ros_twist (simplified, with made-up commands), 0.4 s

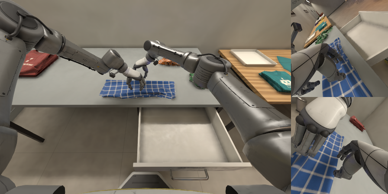R 769 36 864, -1 1 -100, 12 99 1, 45, tips 14 21 134, 25 81 135, 6 81 136, -12 82 131. L 649 62 863, 0 -2 -100, -1 100 -2, 45, tips 14 -20 135, 25 -81 136, 6 -82 135, -11 -82 131. Base. Head 0 49. Camera 137 0 1364, 66 0 -75, 0 -100 0

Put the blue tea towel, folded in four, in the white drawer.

right_twist: {linear: {x: -0.002, y: 0.016, z: -0.002}, angular: {x: 0.00, y: 0.00, z: 0.00}}
right_gripper: {position: 0.045}
right_thumb: {thumb_x: 0.000, thumb_y: 0.000, thumb_z: 0.000}
right_index: {index_x: 0.000, index_y: 0.000, index_z: 0.000}
right_middle: {middle_x: 0.000, middle_y: 0.000, middle_z: 0.000}
right_ring: {ring_x: 0.000, ring_y: 0.000, ring_z: 0.000}
left_twist: {linear: {x: 0.000, y: -0.018, z: -0.002}, angular: {x: 0.01, y: 0.00, z: -0.02}}
left_gripper: {position: 0.045}
left_thumb: {thumb_x: 0.000, thumb_y: 0.000, thumb_z: 0.000}
left_index: {index_x: 0.000, index_y: 0.000, index_z: 0.000}
left_middle: {middle_x: 0.000, middle_y: 0.000, middle_z: 0.000}
left_ring: {ring_x: 0.000, ring_y: 0.000, ring_z: 0.000}
cmd_vel: {linear: {x: 0.000, y: 0.000}, angular: {z: 0.000}}
head: {pan: 0.00, tilt: 0.00}
